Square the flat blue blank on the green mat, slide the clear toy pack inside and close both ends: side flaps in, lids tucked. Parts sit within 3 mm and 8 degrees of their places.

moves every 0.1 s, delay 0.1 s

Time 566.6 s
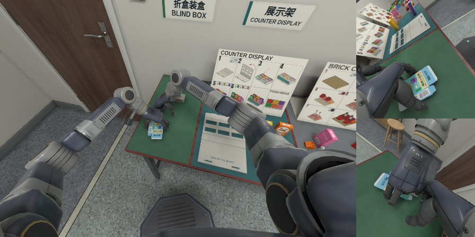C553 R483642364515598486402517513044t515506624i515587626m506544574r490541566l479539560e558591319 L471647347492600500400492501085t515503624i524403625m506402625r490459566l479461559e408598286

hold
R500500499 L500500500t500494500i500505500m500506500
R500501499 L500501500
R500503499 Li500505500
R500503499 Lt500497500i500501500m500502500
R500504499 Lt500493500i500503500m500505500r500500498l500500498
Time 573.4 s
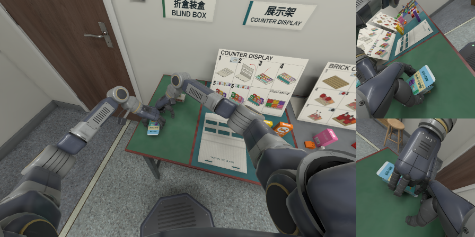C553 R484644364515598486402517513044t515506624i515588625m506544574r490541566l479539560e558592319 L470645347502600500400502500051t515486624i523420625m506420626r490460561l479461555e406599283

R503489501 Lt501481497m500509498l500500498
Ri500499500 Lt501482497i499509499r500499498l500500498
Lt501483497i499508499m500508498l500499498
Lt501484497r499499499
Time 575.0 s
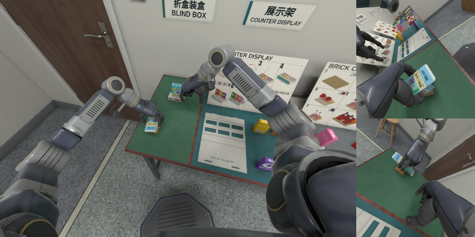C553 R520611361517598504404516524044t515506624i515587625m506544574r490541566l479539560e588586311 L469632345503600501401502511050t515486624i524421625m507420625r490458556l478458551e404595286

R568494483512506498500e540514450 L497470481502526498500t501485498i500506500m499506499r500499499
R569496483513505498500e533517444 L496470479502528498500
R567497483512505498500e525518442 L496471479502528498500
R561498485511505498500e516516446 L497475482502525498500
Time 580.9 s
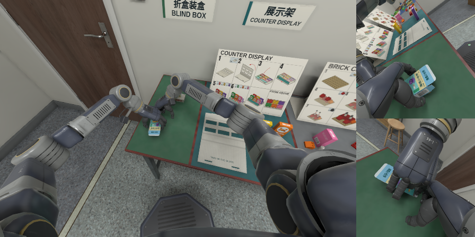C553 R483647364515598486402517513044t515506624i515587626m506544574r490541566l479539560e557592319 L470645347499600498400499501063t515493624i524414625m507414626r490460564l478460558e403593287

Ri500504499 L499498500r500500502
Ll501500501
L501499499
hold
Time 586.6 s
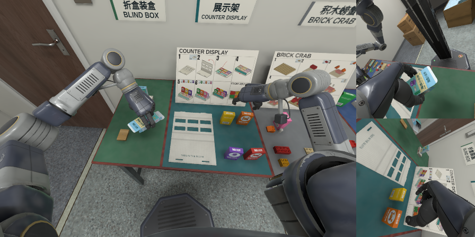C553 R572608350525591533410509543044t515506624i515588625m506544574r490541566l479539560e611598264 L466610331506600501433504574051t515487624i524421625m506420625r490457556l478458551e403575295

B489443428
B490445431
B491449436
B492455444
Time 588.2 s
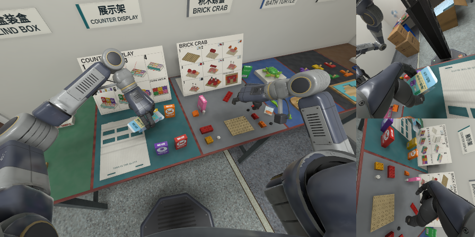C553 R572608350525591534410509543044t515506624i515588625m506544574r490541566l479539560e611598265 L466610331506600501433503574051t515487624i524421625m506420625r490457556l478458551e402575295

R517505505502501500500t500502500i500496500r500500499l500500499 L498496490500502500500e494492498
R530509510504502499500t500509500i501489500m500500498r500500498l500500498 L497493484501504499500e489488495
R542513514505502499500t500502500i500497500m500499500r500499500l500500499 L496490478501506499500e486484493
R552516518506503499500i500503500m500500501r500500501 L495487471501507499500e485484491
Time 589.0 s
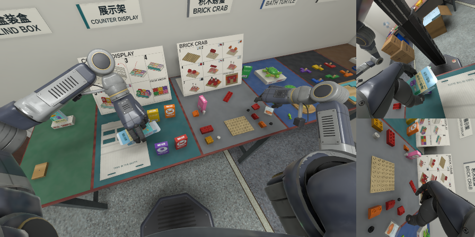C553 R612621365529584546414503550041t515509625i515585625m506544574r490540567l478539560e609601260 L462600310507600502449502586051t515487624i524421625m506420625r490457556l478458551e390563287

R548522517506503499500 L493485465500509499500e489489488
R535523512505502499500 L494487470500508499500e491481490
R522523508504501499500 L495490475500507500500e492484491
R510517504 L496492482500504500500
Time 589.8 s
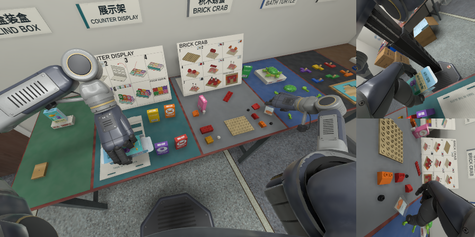C553 R629635371532580551415500553041t515509625i515585625m506544574r490540567l478539560e607603264 L460593293509600502463502593051t515487624i524421625m506420625r490457556l478458551e385557281

hold
R500499499
R500504499
R499510499500501500500
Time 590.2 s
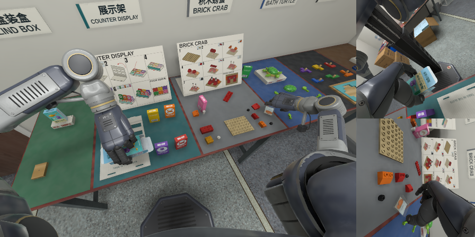C553 R629635371532580551415500553041t515509625i515585625m506544574r490540567l478539560e607603264 L460593293509600501462503593051t515487624i524421625m506420625r490457556l478458551e385557281

R499517499
R499522499500501500500
R500522499
R500517499
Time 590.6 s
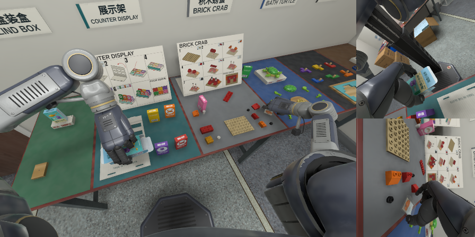C553 R630645371533580550416500555041t515509625i515585625m506544574r490540567l478539560e604607265 L460593293509600501462503593051t515487624i524421625m506420625r490457556l478458551e385557281

R499511499
R499505500
R500502499
hold
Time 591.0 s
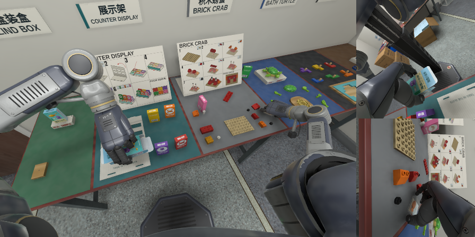C553 R630648371533580550416500555040t515509625i515585625m506544574r490540567l478539560e603608265 L460593293509600501462503593051t515487624i524421625m506420625r490457556l478458551e385557281

hold
R499499499
Rt500504500i500495500
Rt500505500i500494500
Ri500494500 Lt502484498i498508499
Rt500504500i500495500
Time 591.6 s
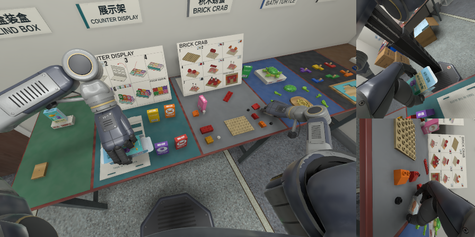C553 R630648371533580550416500555035t515512625i515580625m506544574r490540567l478539560e603608265 L460593293509600501462503593051t515487624i524421625m506420625r490457556l478458551e385557281

Ri500496500
Rt500503500
Rt501504500
Rt501501500
Rt501505499i501494499m500500498r500500498l501500499
Rt501508499i501491499m500500497r500500497l501500497
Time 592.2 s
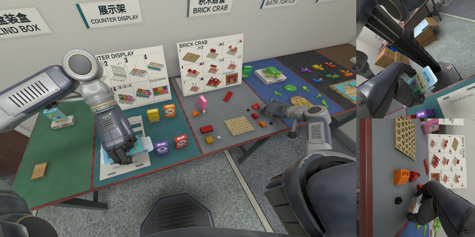C553 R629648371533580550416500555030t515515625i515577625m506544574r490540566l478539560e603608265 L460593293509600501462503593051t516487624i523421625m506420625r490457556l478458551e385557281

Rm500500497
Rt500509499i500491499m500500497r500500497l501500497 Lt500483498i500508499
Rm500500497r500500497l501500498
Rm500500497l501500498
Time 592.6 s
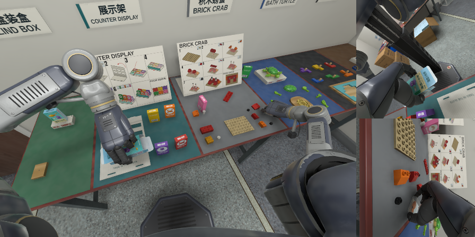C553 R629648371533580550416500555028t515516624i515575625m506544570r490540562l479539556e603608265 L460593293509600501462503593051t515487624i523421625m506420625r490457556l478458551e385557281

Rt501509499m500500497r500500497l500500498
R499498499
R499496499m500500497r500500497l500500498
R499492499e504496498
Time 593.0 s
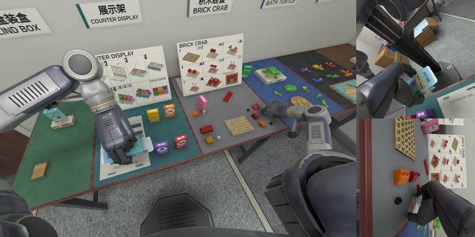C553 R629648371533580550416500555028t515516624i515575625m506544566r491540559l479539554e603608265 L460593293509600501462503593051t515487624i523421625m506420625r490457556l478458551e385557281

R498484498500499500500t500509499m500500497r499501498l500501498e506494497
R494477496500497500500e506494497
R486472492500492500500e505495495
R476471487500486500500m500501499r500501499l500501499e505495493
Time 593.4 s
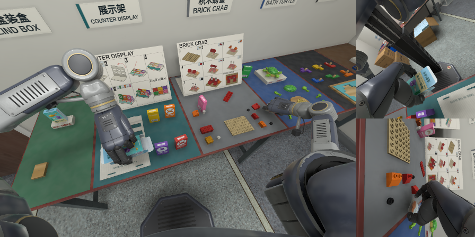C553 R626639369530580552413500549028t515516624i515575625m506544564r490541558l479540552e605605263 L460593293509600501462503593051t515487624i523421625m506420625r490457556l478458551e385557281

R465473481500480500500e504496492
R457476476500475500500e503497493
R452479474500471500500r500501499l500501500e502498496
R449481474500469501500e502497499
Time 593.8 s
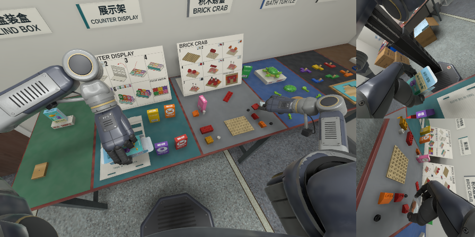C553 R611629362514580559402501521029t515516624i515575625m506545563r490542557l478541551e607605260 L460594293509600501462503593051t515487624i523421625m506420625r490457556l478458551e385557281

R448482474500469501500e503496503
R448482474500469501500e503496506
R448482474499469500500e503495510 Lt500484498
R448482474499469500500e503494514
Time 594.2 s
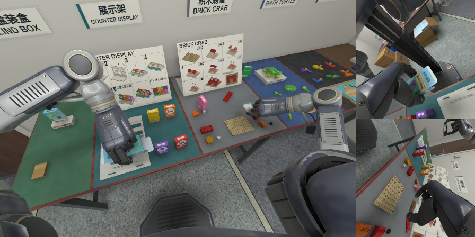C553 R587622351485580558403500475029t515516624i515575625m506545563r490542556l478542551e608603260 L460594294509600501462503593051t515487624i523421625m506420625r490457556l478458551e385557281

R448482474500469501500e502493517
R447481475500469501500e506487519
R447481476500469501500e514473521
R447482475499469501500e513469526
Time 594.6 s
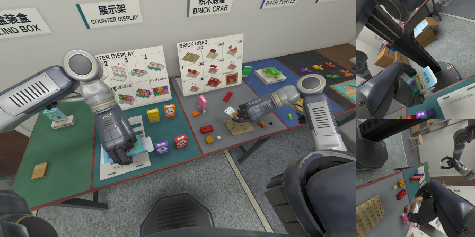C553 R560613338458580543429501430029t515516624i515575625m506545563r490542556l478542551e612596268 L460594293509600501462503593051t514487624i523421625m506420626r490457556l478458551e385557281

R447482475499469500500e507470533
R447482476500469500500e499473541
R447482476500469501500e493471546
R446482476500470501500e484475550
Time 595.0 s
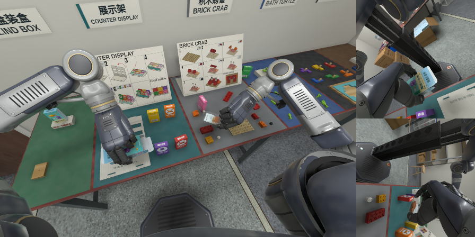C553 R539606328445580522463500407029t515516624i515575625m506545563r490542556l478542551e613586280 L460594293509600501462503593051t514487624i523421625m506420626r490457556l478458551e385557281

R446482476500470501500e472483553
R447482476499470501500t499508499i502491499r500501499e462486554
R448483477499472501500e456485551
R450484478500475500500e452486545
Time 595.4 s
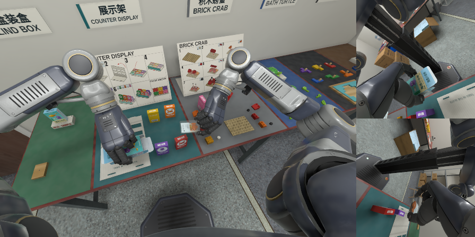C553 R513597316441580491514499401029t514516624i516575625m506545563r490543556l478542551e597575308 L460594293509600501462503593051t514487624i523421625m506420626r490457556l478458551e385557281

R457487481500480500500e455489535
R466491484500486501500e463492524
R478495489500492501500
R488498494500497501500
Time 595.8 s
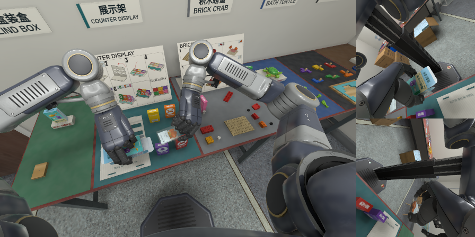C553 R498593309445580478536499407029t513516624i516575625m506545563r490543556l478542551e581571320 L460594293509600501462503593051t514487624i523421625m506420626r490457556l478458551e386557281

R495499497t501509499
hold
hold
hold
Rt502509499
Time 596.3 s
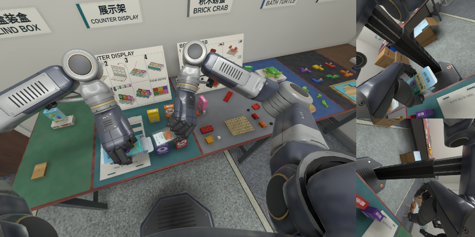C553 R496593308444580477537499407029t513516624i516575625m506545563r490543556l478542551e580571321 L460594293509600501462503593051t514487624i523421625m506420626r490457556l478458551e385557281

R501500499
hold
R501500499
R501500499 Lt502484498
hold
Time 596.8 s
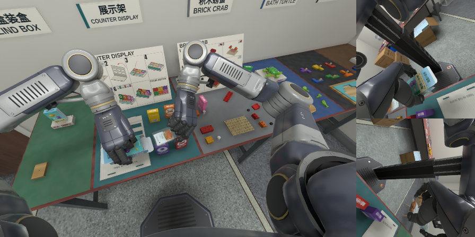C553 R496593308444580477537499407029t515516624i516575625m506545563r490543556l478542551e580571320 L460594293509600501462503593051t514487624i523421625m506420626r490457556l478458551e385557281

hold
R498500498
R495500496
R490501494500500501500
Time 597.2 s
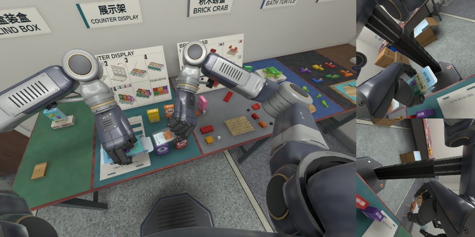C553 R495593308444580477537499407029t515516624i516575625m506545563r490543556l478542551e579572321 L460594293509600501462503593051t515487624i523421625m506420626r490457556l478458551e385557281

R486502493500500502500
R484501492e490500504
R482500492e486495506
R482500491
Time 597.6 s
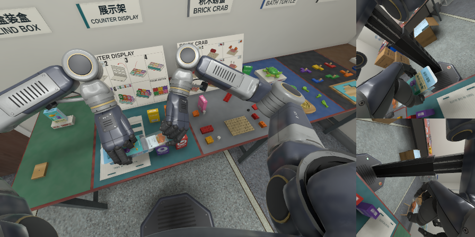C553 R489594305443579477537500407029t515516624i516575625m506545563r490543556l478542551e576572322 L460594293509600501462503593051t515487624i523421625m506420626r490457556l478458551e385557281

R482500491
R483500492
R484499493
R488499494
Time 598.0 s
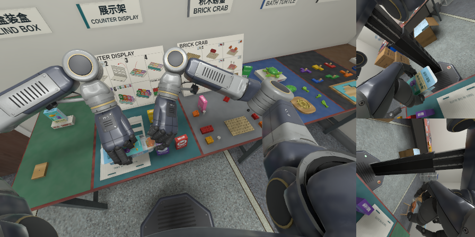C553 R481594302443579477537500407029t515516624i516575625m506545563r490543556l478542551e569572324 L460594293509600501462503593051t515487624i523421625m506420626r490457556l478458551e385557281

R493500496
hold
R500499498
hold
Rt502509499i500492499
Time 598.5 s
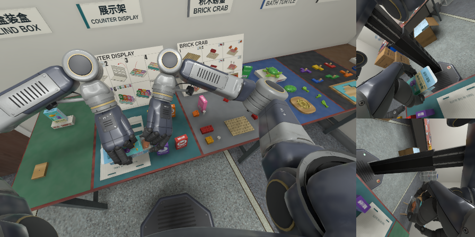C553 R478594301443579477537500407029t515516624i516575625m506545563r490543556l478542551e566572325 L460594293509600501462503593051t515487624i523421625m506420626r490457556l478458551e385557281

Rt502506499i500494499
Rt500502500i500498500
Rt499499500i501501500 Lt500484498
Rt499498500i501502500
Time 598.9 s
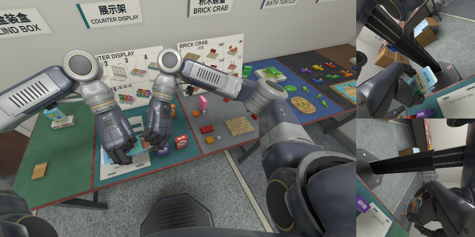C553 R478594301443579477537500407030t515515624i516576625m506545563r490543556l478542551e566572325 L460594293509600501462503593051t515487624i523421625m506420626r490457556l478458551e385557281

Rt499497500i500503500
Rt500496500i500504500
Ri500505500m500499505r500498504l501498502
Ri499504500m500498507l500499503
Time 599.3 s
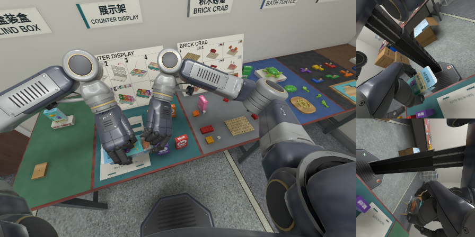C553 R478594301443579477537500407035t515512624i516579625m506545563r490543556l478542551e566572325 L460594293509600501462503593051t515487624i523421625m506420626r490457556l478458551e385557281

Rm500498508r500498507l501498505
Rm500500506
R501500499m500501504r500500504l500500502
R503500500r500500502l500500502
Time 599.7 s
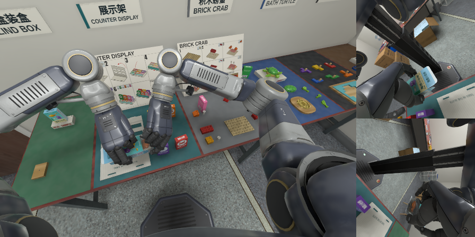C553 R478594301443579477537500407037t515510624i515582625m506543573r490541563l479540556e566572325 L460594293509600501462503593051t515487624i523421625m506420626r490457556l478458551e385557281

R505500501r500500502e504496500
R508499502m500500501r500500502l500500502
R512499504 L501499499
R512500504l500500501
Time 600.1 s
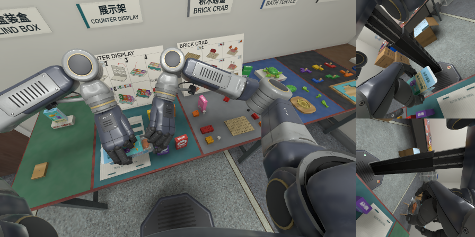C553 R482594302443579477537500407038t515510624i515582625m506544574r490541565l478540558e569571324 L460594293509600501462503593051t515487624i523421625m506420626r490457556l478458551e385557281

R509500502
hold
Rl501499501
R500500499
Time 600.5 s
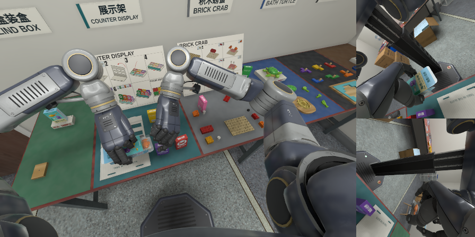C553 R484594303443579477537500407038t515510624i515582625m506544574r490541566l478539559e571572324 L460593293509600501462503593051t515487624i523421625m506420626r490457556l478458551e385557281

hold
R501500499499501500500t500504500i500496500
R501500500495504500500t500512500i500488500
R502501500489508499500t500512500i500488500
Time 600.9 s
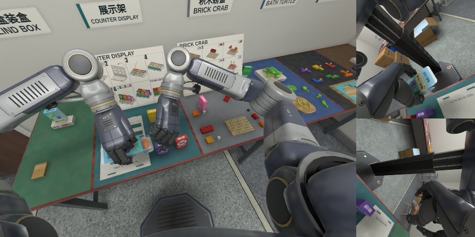C553 R484594303442578476534497406032t515514624i515578625m506544574r490541566l479539560e572573323 L460594293509600501462503593051t515487624i523421625m506420626r490457556l478458551e385557281

R503503501479515498500t500511500i500488500e514522489
R503505502470522498500t500509500i500495500
R504506502464526498500t500507500i500495500e526541472
R505506501461528498500t500503500i500496500e528543464
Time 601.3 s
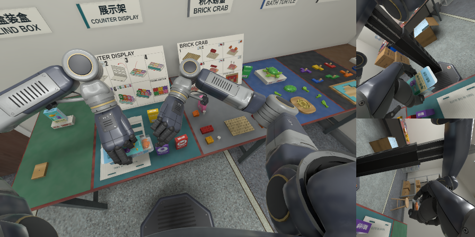C553 R485596303435567464505456410014t515527624i515568626m506544574r490541566l479539560e580587315 L460594293509600501462503593051t515487624i523421625m506420626r490457556l478458551e385557281

R505506500460528498500t500499500i500498500e528545455
R505506500461528498500t500507498i501491498m500500499r500500499l500500499
R504506500463526498500t500502500i500499500m500500501r500499500l500501500e512552433
R504506499467523498500t500505499i500494499m500500499l500500499e499551428
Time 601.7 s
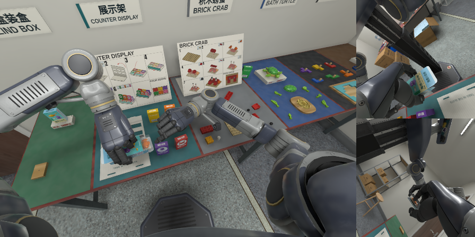C553 R486598304422548460475417450007t515530624i516562625m506543574r490541565l479539559e589602299 L460593293509600501462503593051t515487624i523421625m506420626r490457556l478458551e385557281

R502504498476517498500t500498501i499503501m500500501r500500501l500500501
R501501499485511499500
R501501500493506499500
hold
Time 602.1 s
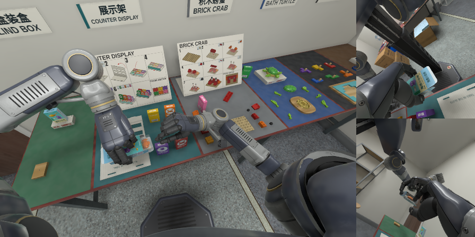C553 R486599304414537466466407486008t515530624i515563626m506543575r490540566l479539560e588617275 L460594294509600501462503593051t515487624i523421625m506420626r490457556l478458551e385557282

R500500499500500500500
hold
R499500498
R494500496500499501500
R488500495500499502500
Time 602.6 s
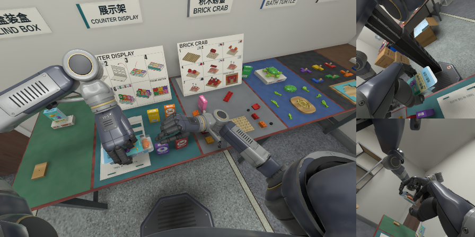C553 R486599304413536466466407487009t515529624i515564626m506544575r490540566l479539560e588618273 L460594293509600501462503593051t515487624i523421625m506420626r490457556l478458551e385557281

R484500493500500502500
R483499492
R484499492e494501506
R486499493
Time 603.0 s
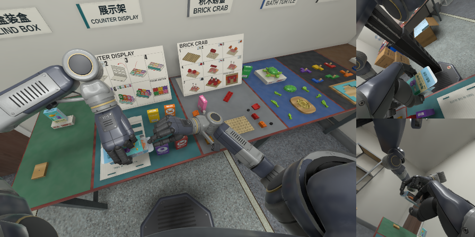C553 R479599302413534465468406487009t515529624i515564626m506544575r490540566l479539560e584620274 L460594293509600501462503593051t515487624i523421625m506420626r490457556l478458551e385557281

R490499495
R494499496
hold
R499500498
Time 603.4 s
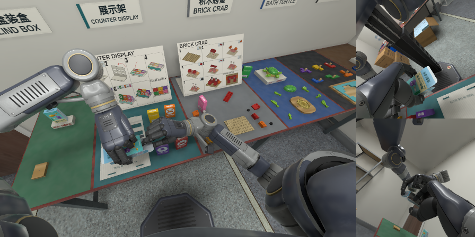C553 R474599300413534465468406487009t515529624i515564626m506544575r490540566l479539560e583620275 L460594293509600501462503593051t515487624i523421625m506420626r490457556l478458551e385557281

hold
R502499499
R511499498
R520500495
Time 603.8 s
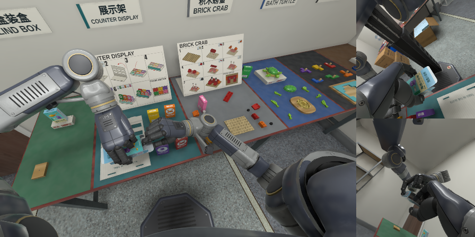C553 R475599299413534465468406487009t515529624i515564626m506544575r490540566l479539560e584620274 L460594293509600501462503593051t515487624i523421625m506420626r490457556l478458551e385557281

R521500491e512498485
R517500488
R509500485
R501500484
